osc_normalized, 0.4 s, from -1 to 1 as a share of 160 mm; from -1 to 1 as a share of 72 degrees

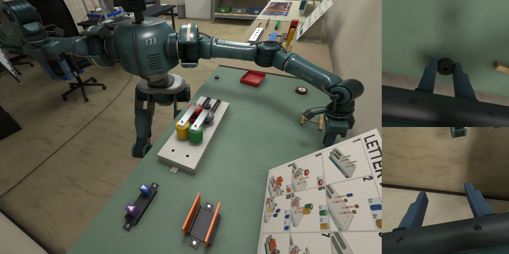R 289 -264 242, 0 1 -100, -1 100 1, 62. L 380 751 37, 7 20 -98, -95 31 0, 26. Base. Camera 844 310 542, -71 -10 -70, -10 99 -5

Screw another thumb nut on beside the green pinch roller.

[0.000, 0.000, 0.000, 0.000, 0.000, 0.000, -0.12, 0.011, -0.501, 0.225, -0.004, -0.004, 0.365, 1.00, 0.000, 0.000, 0.000]
